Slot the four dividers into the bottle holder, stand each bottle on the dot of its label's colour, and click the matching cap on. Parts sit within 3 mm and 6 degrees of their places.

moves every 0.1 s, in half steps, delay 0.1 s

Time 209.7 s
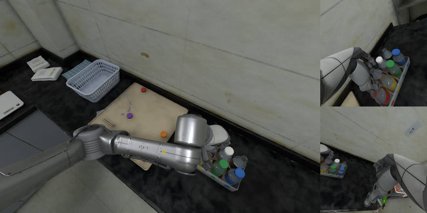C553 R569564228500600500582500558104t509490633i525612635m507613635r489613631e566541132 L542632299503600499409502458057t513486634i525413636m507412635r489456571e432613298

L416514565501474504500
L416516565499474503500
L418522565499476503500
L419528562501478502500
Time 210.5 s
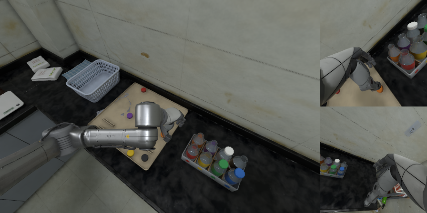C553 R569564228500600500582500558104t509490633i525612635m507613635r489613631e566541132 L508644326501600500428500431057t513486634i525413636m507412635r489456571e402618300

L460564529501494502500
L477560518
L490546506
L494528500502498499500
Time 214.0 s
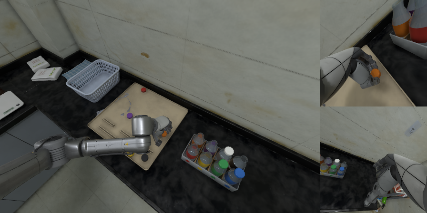C553 R569564228500600500582500558104t509490633i525612635m507613635r489613631e566541132 L501667332500600500430500428026t515472634i527432635m507429635r489455563e396625294

L523422489498508501500t503472491
L538416483500512500500t503472491r500499498
L552420475499520498500t503472491
L562428471499528498500t503472490r499499499
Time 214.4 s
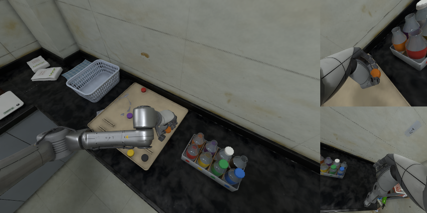C553 R569564228500600500582500558104t509490633i525612635m507613635r489613631e566541132 L509650329500600500424500435026t515472634i527432635m507429635r489454560e403619300

L564440472499532498500t503472490
L561452474499532498500t503472491
L558460473499532498500t503472491
L560464472499534496500t503472491
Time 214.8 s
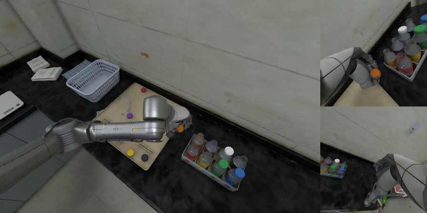C553 R569564228500600500582500558104t509490633i525612635m507613635r489613631e566541132 L524639322501600500409501458025t515472634i527432635m507429635r488454560e414612304

L562466471499534496500t503472491i496514495
L564468471499530496500t503472491
L561478474499526498500t503472491
L555488476499520498500t503472491
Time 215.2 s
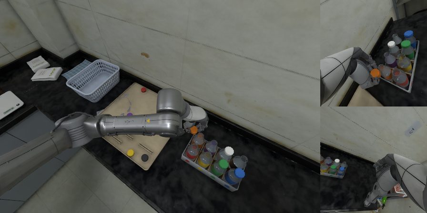C553 R569564228500600500582500558104t509490633i525612635m507613635r489613631e566541132 L536634317502600499403502477026t515472634i525431635m506429635r488454560e425606306

L534502482499512498500t503472491m500514494
L514512492t503472491
L501512497t503472491
Lt503472491i498515495
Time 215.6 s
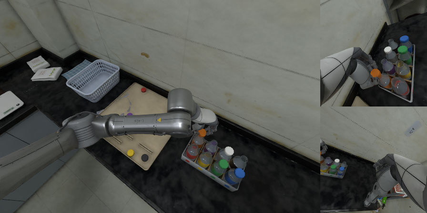C553 R569564228500600500582500558104t509490633i525612635m507613635r489613631e566541132 L542636315502600498402502482026t515472634i525431635m507429635r488454560e430606304

Lt503472491
Lt503472491
L499500498t503472491
L499508498t503472491
L497516497t502472491
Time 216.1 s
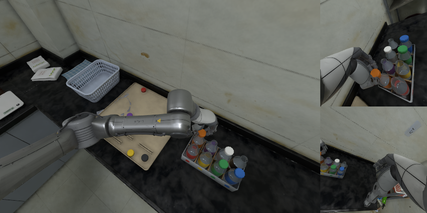C553 R569564228500600500582500558104t509490633i525612635m507613635r489613631e566541132 L542636315503600498402502482026t515472634i526431635m507429635r488454560e429606304

L497516499t502472491
L497510499t502472491
L499508498t502472491
L499510498t502472491
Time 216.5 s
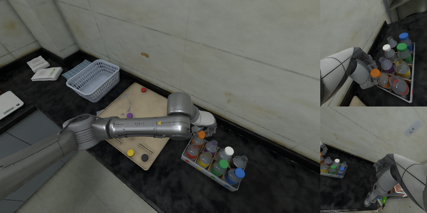C553 R569564228500600500582500558104t509490633i525612635m507613635r489613631e566541132 L542640315503600498402502482026t515472634i526431635m507429635r488454560e429608303

L497514499t502472491
L497516499t502472491
L497516499t502472491
L497516499t502472491
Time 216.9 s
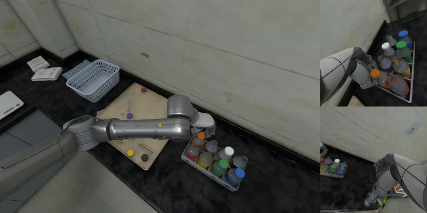C553 R569564228500600500582500558104t509490633i525612635m507613635r489613631e566541132 L542642315503600498402503482026t515472634i526431635m507429635r488454560e429609303

L497516497t502472491
Lt502472491
Lt502472491
L497512499t502472491
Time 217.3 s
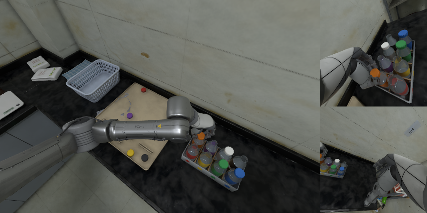C553 R569564227500600500582500558104t509490633i525612635m507613635r489613631e566541132 L542643315503600498402503482026t515472634i526431635m507429635r488454560e429609302

Lt501479494i498511497m500510496
L497506499t500493499i499504499m500504499
L497500499t500501500i500499500m500500501
L497500499m500499500
Li500499500
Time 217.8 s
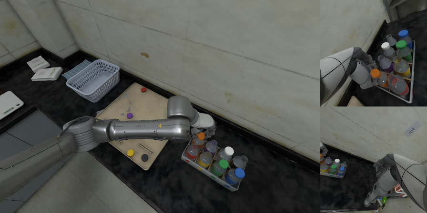C553 R569564228500600500582500558104t509490633i525612635m507613635r489613631e566541132 L542643315503600498402502482029t514475634i526430635m507428636r488454560e429609302

Lt500500499i500499500m500499500
Lt500502500i500497500m500497500
Lt499505500i500491500m500493500r500501503
Lt499508500i500489500m500490500r500501506
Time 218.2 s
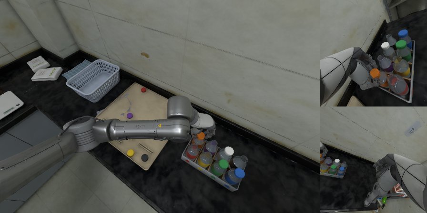C553 R569564228500600500582500558104t509490633i525612635m507613635r489613631e566541132 L542643315503600498402502482033t514476634i526427635m507426635r488454560e429609302

Lt499509500i500488500m500489500
L497496499t499507500i500491500m500492500r501501506
L497484499t499503500r501501505
L496470500r500501504
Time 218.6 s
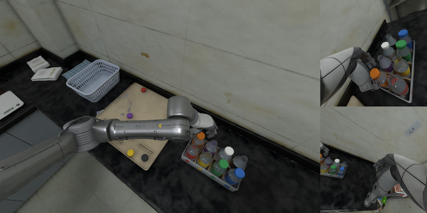C553 R569564228500600500582500558104t509490633i525612635m507613635r489613631e566541132 L541643315503600498402502482056t513486634i526413636m507413635r489456568e429609303

L483458507
L464454517
L437468531500498500500r500500501
L418488543501496502500e429488526
